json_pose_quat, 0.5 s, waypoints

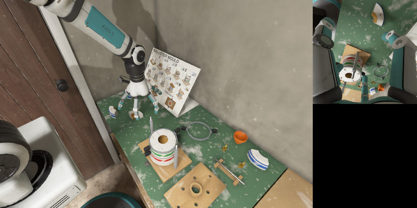R 504 60 183, 1 0 -100, 78 -62 1, 158, tips 0 -105 138, 71 -23 146, 67 92 132, -43 60 147, -70 -23 146. Base. Camera 207 -376 645, 50 56 -66, 71 -70 -6
{"arm": {"position": [0.504, 0.060, 0.183], "rotation": [0.004, 0.900, 0.435, 0.006], "gripper": 0.158, "thumb": [0.000, -0.105, 0.138], "index": [0.071, -0.023, 0.146], "middle": [0.067, 0.092, 0.132], "ring": [-0.043, 0.060, 0.147], "little": [-0.070, -0.023, 0.146]}, "base": [0.000, 0.000, 0.000]}

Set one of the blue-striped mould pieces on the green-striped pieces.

{"arm": {"position": [0.531, 0.182, 0.079], "rotation": [-0.002, 0.887, 0.463, 0.014], "thumb": [0.000, -0.105, 0.139], "index": [0.071, -0.023, 0.147], "middle": [0.067, 0.092, 0.131], "little": [-0.070, -0.022, 0.146]}}
